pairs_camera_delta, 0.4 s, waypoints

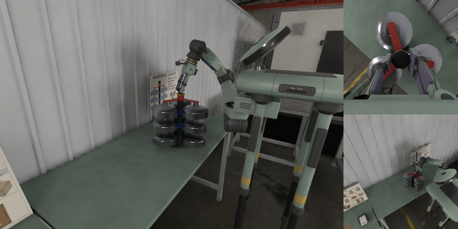R 53 -148 1094, -36 90 24, -22 -33 92, 41. Base. Camera 568, 2 -94 -33

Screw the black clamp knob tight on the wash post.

position x=+0 y=+0 z=-1 rotation rx=-0.7 ry=+30.6 rz=+10.8 grip=+11 | base forward=+0 left=+0 turn_left=+0.0
